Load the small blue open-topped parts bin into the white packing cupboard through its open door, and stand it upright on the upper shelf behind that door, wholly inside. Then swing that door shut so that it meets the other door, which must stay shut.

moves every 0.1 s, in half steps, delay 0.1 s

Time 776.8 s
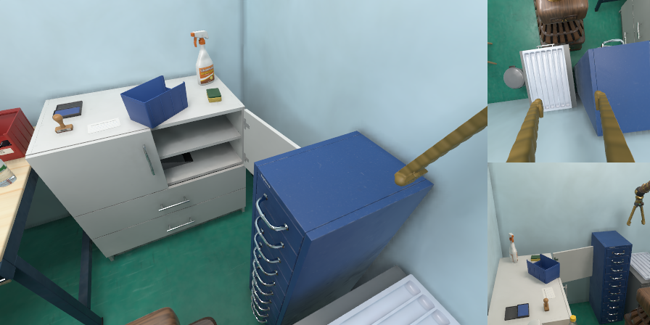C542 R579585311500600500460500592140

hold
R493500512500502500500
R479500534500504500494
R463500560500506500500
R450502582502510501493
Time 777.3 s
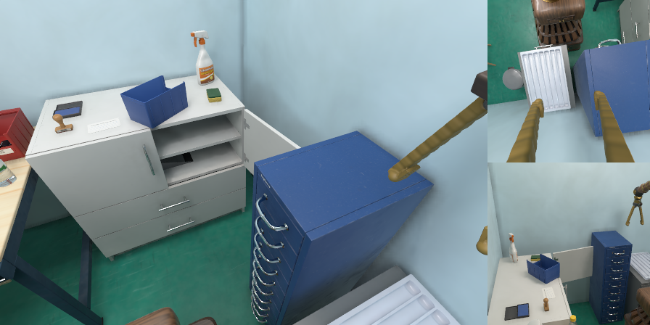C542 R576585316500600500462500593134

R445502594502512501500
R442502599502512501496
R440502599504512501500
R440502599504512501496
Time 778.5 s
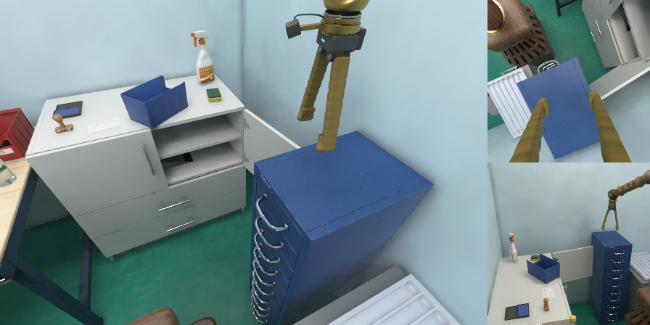C542 R538587377500600501487499599110

R432502593507512502500
R432502591505512503495
R430502591504512501500
R428504592504512501495
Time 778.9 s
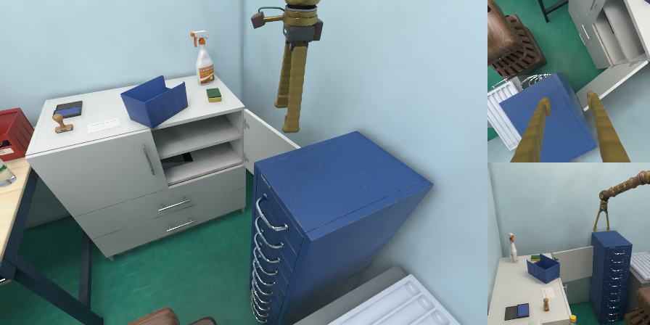C542 R523587397501600503496497600101

R427502588505512503500
R426502586505512503496
R424502585505512503500
R422502583504512501496
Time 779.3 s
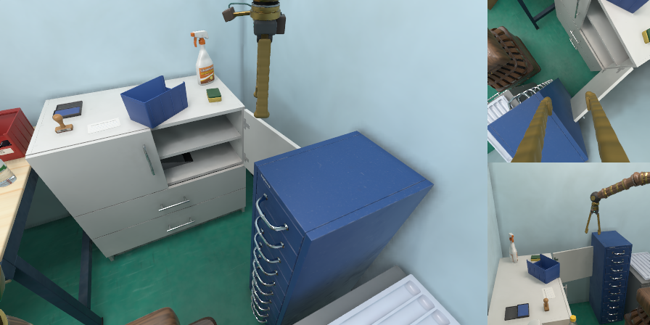C542 R507588415501600504505496600093

R419502580504512501500
R416504578505512503496
R414502577505514503500
R411504573502514501495
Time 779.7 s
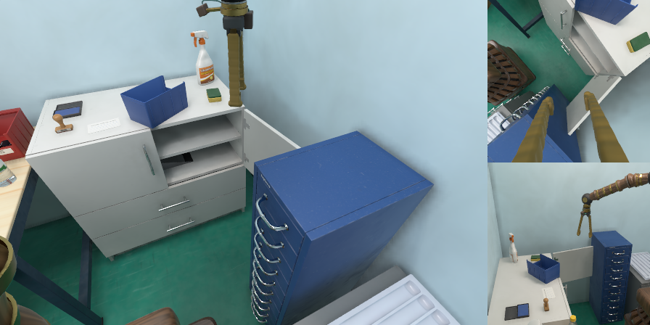C542 R490588432502600506515494599085

R408504568502512501500
R406504562505512503495
R403502559505512503500
R400504553504512501496
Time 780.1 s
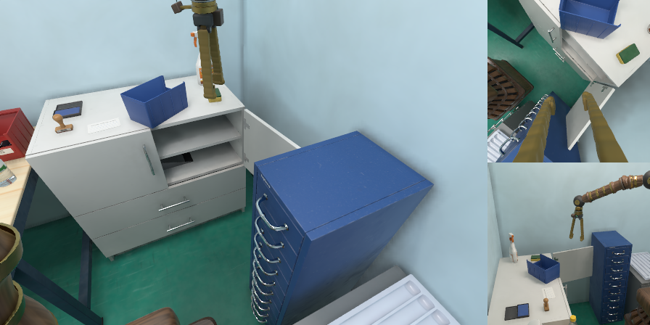C542 R467590448503600507525493596076

R396502546502512501500
R392504539502512501496
R391506533502512501500
R390504531503510503496
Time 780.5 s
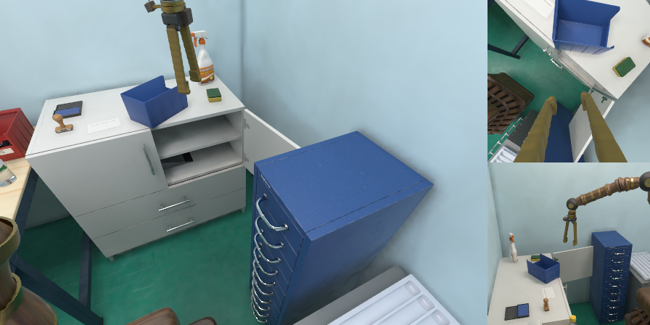C542 R447590456504600507533492594068

R392502531503510503500
R392504531502512501496
R393506532502512501500
R392508531502510501497
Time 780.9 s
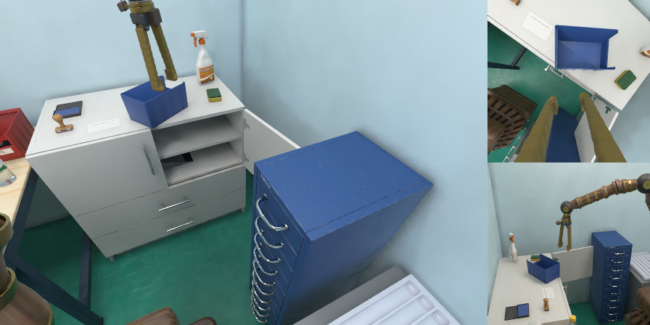C542 R421592463505600508542490590060

R394510530502510501500
R396514530502512501496
R400520529502510501500
R402522528502510501500
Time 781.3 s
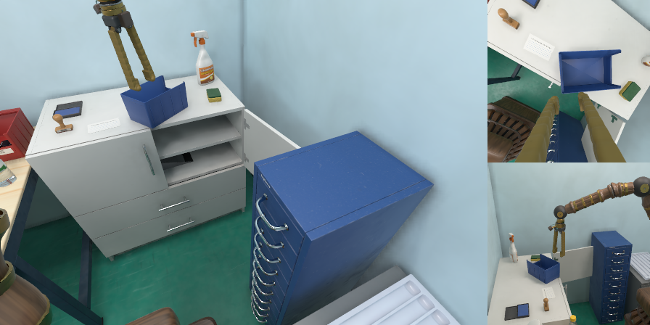C542 R398594469507599509549489587053

R417526522500508502500
R436520518501506504500
R464514511503504503500
R484506504
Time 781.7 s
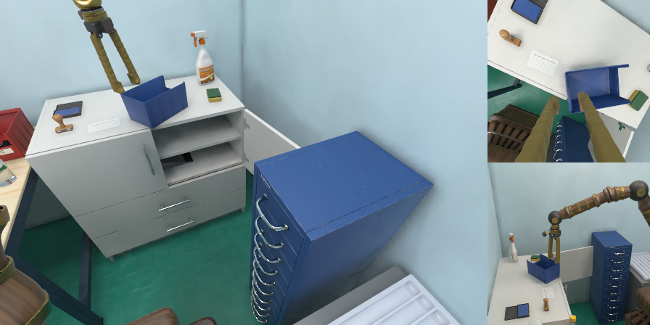C542 R384599473507599509553489584053

hold
R500498500
hold
hold
R502520500500500500494
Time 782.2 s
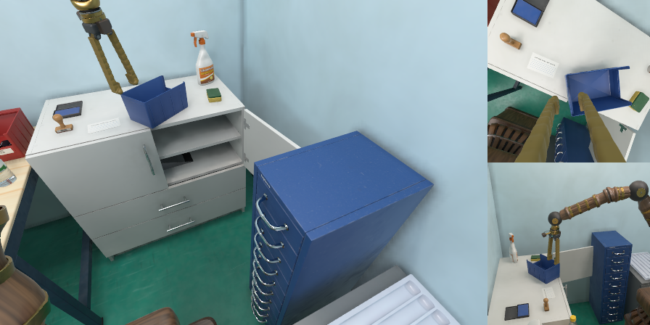C542 R384599473506599510553489584053

R502542501500500500485
R501562504
R501568504500500500477
R503568503
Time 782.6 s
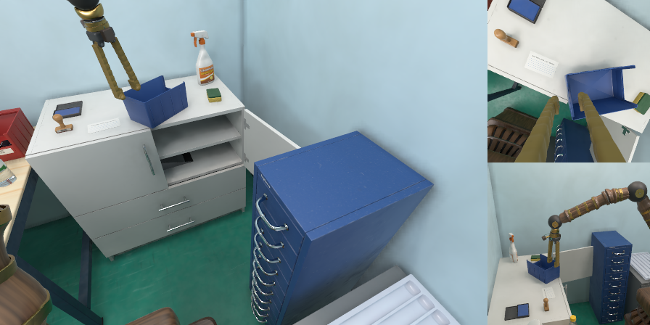C542 R384609474506599510553489584052

R503560503500500500475
R503548503
R501538504
R500520500
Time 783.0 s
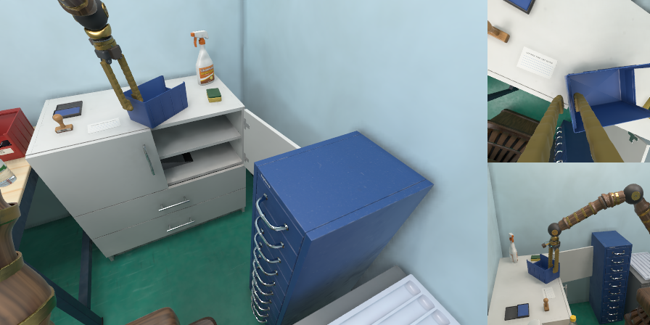C542 R385620475506599509553489584024

R500506500
hold
R500500500500500500476
hold
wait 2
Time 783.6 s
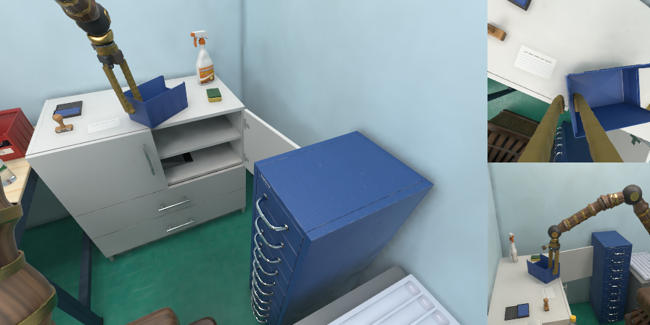C542 R385623475506599509553489584024

hold
hold
hold
hold
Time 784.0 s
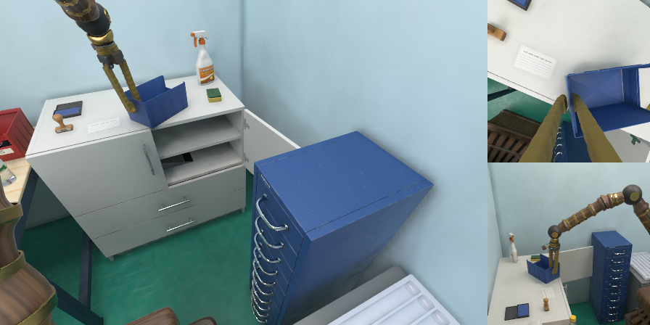C542 R385623475506599509553489584003

hold
hold
hold
hold
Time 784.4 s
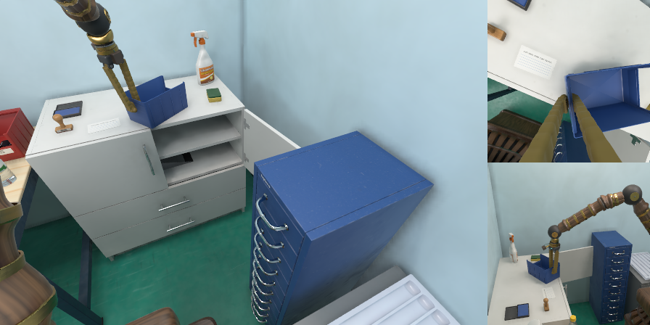C542 R385623475506599509553489584002

hold
hold
R502474493
R507452486502496500500
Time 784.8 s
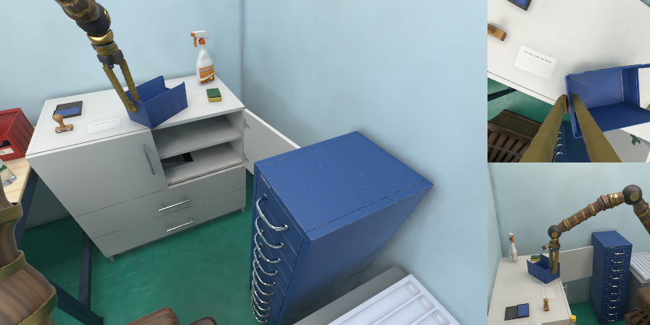C542 R385622474506599509553489584002

R531438476504490499500
R559444465503482497500
R582458455503474497500
R594482448501470496500
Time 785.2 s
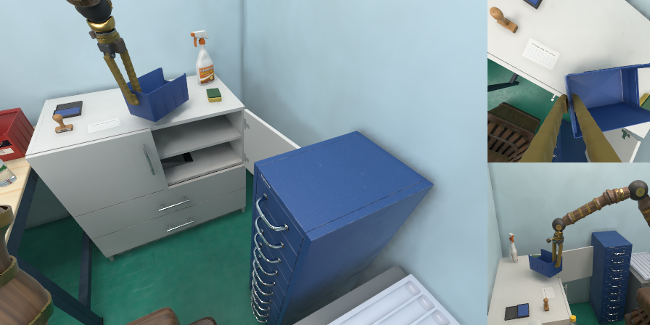C542 R393611469504599511545488589002

R598494445501470496500
R598496445501472496500
R598496445501472496500
R600498445501470496500
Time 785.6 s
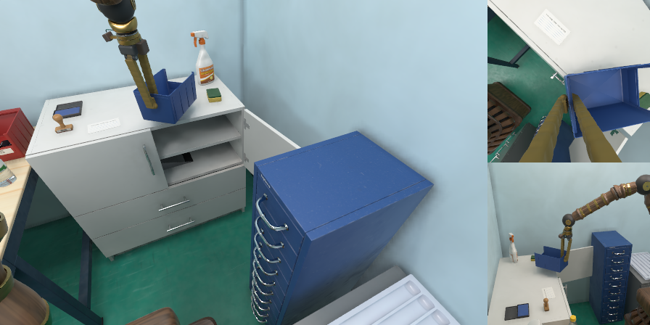C542 R414610457502599512523487596002

R601496449501470498500
R601496451500470498500
R602496452499470496500
R602498452501470496500
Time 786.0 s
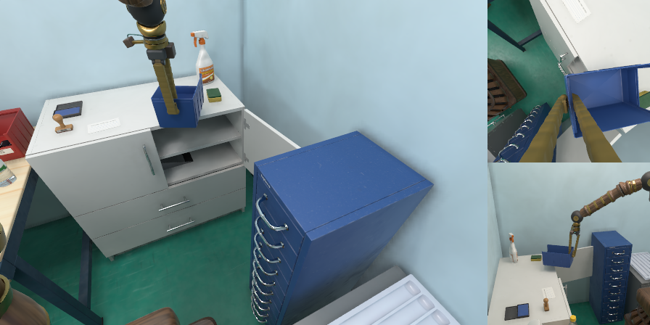C542 R436610446499599512500488599002

R602498454503470497500
R602500454501470498500
R603508456500470498500
R598518462501470498500
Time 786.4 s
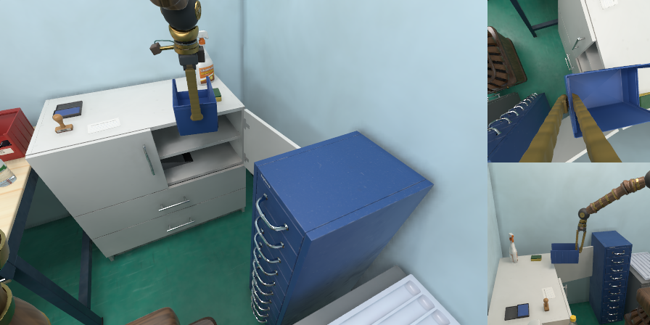C542 R458611437496599512477487596002

R579548470501476498500
R554578478501484496500
R528598489
R511602495501496498500
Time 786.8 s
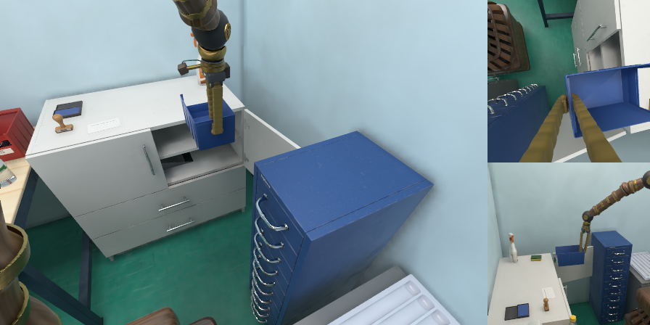C542 R473624431496599511461488591002

R502604500
R500606500502500501500
R498604500
R500600498
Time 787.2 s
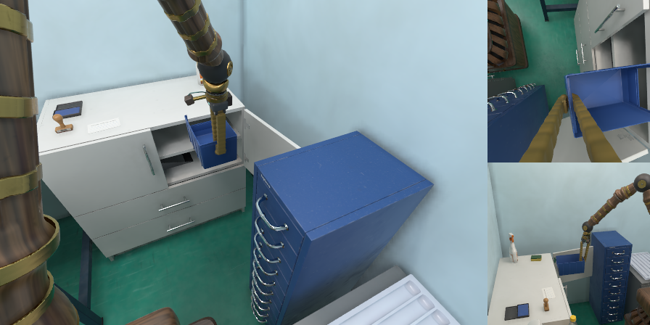C542 R473650431496599511461488591002

R500580500
R500556498
R500526500
hold
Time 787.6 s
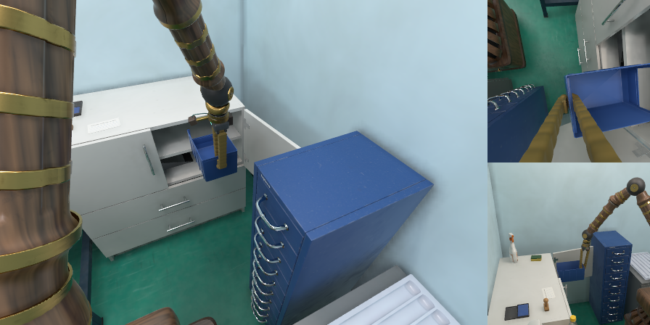C542 R473663431496599511461488591002

hold
hold
R500498500503500503500
hold
R497496511
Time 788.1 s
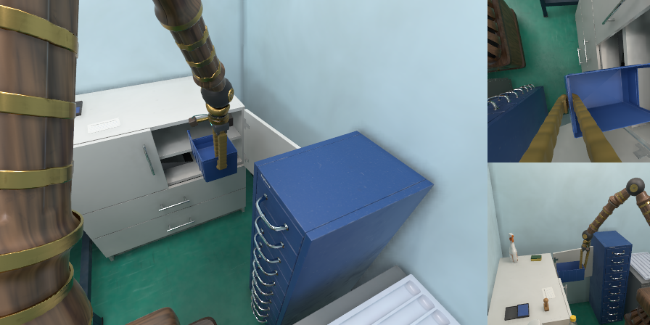C542 R473663431495599511461488591002

R489496530
R479498550502498501500
R473500566
R468498578503500503500
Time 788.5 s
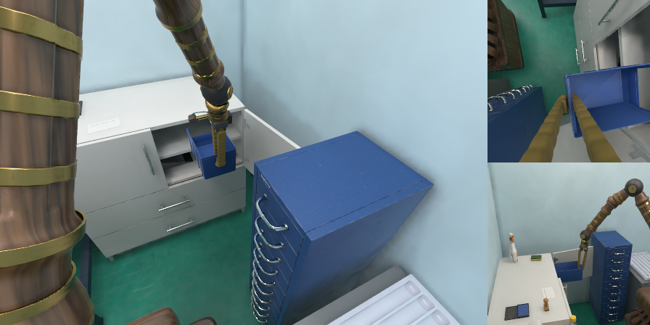C542 R470663438495599511460488591002

R466496580
R464498581
R464498581
R465500583
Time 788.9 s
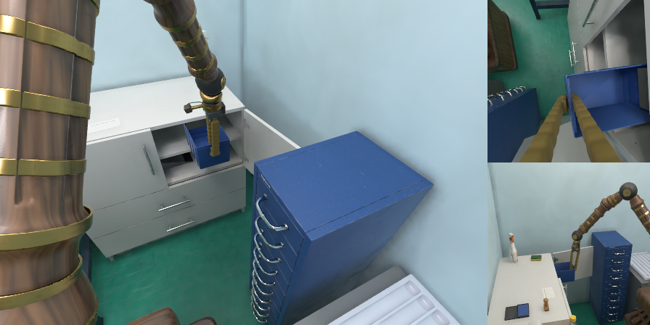C542 R464663453494599510461489591002

R465498583
R466498580
R466498578
R473506564
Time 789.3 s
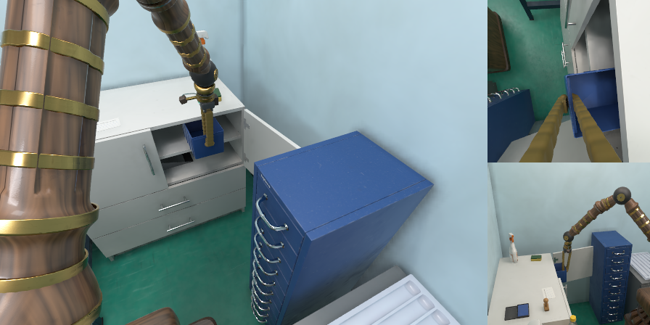C542 R456663473494599510461489591002

R483518541
R491522521502500500526
hold
hold
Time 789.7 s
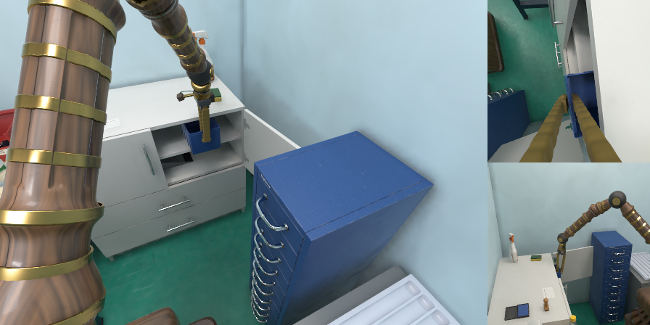C542 R452667481495599510461489591002

hold
hold
hold
hold
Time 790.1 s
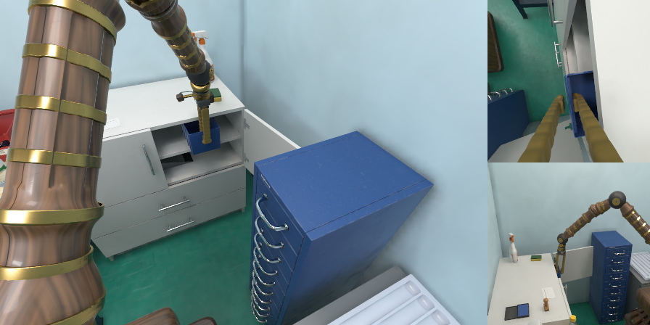C542 R452667481495599511461488591030

hold
R500488500500500502500
R500466498501500504500
R501440496501502506500
